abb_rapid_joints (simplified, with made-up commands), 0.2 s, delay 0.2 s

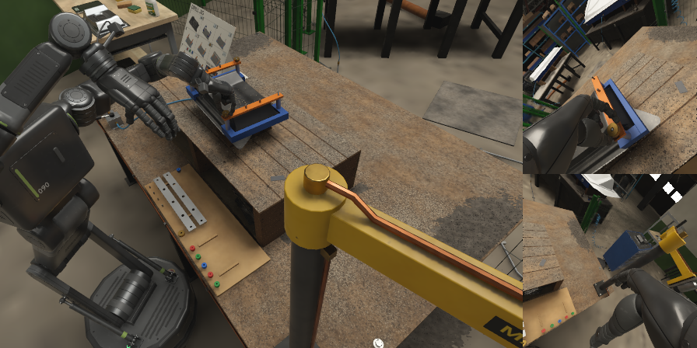R joints 130 2 -80 71 -90 101 -111, 431 71 639, 0 0 -100, 100 0 0, 96, tips 15 -12 123, 21 106 124, 4 106 125, -13 107 122, -28 104 102. L joints 66 79 -45 116 57 -104 73, 406 459 397, 0 0 -100, -67 -74 0, 3, tips -2 -34 125, 30 -61 126, 6 -45 75, -10 -41 67, -22 -40 60. Torso joints 378. Base. Camera 885 -399 1090, -27 63 -73, 94 33 -5
T_ROB_R: MoveAbsJ [130.0,2.5,-79.9,71.3,-90.3,100.7,-111.0], v10, fine, tool0;
T_ROB_R: g_MoveTo 96.0;
T_ROB_R: Set_thumb [14.9,-12.0,123.1];
T_ROB_R: Set_index [21.1,105.6,124.2];
T_ROB_R: Set_middle [3.9,106.3,125.3];
T_ROB_R: Set_ring [-12.6,106.7,121.6];
T_ROB_R: Set_little [-28.2,104.3,102.2];
T_ROB_L: MoveAbsJ [66.3,78.7,-45.3,116.4,57.3,-103.9,72.8], v10, fine, tool0;
T_ROB_L: g_MoveTo 3.5;
T_ROB_L: Set_thumb [-1.6,-34.2,124.7];
T_ROB_L: Set_index [30.2,-60.6,126.0];
T_ROB_L: Set_middle [6.4,-44.7,75.2];
T_ROB_L: Set_ring [-9.7,-40.7,66.6];
T_ROB_L: Set_little [-21.6,-39.8,59.9];
Set_torso [377.7];
Set_base [0.0,0.0,0.0];

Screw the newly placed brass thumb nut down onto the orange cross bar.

T_ROB_L: g_MoveTo 17.8;
T_ROB_L: Set_thumb [14.7,-24.4,125.0];
T_ROB_L: Set_index [15.7,-70.0,126.0];
T_ROB_L: Set_middle [6.3,-44.7,74.8];
T_ROB_L: Set_ring [-9.7,-40.7,66.2];
T_ROB_L: Set_little [-21.4,-39.8,59.5];
Set_base [0.0,-0.2,0.0];
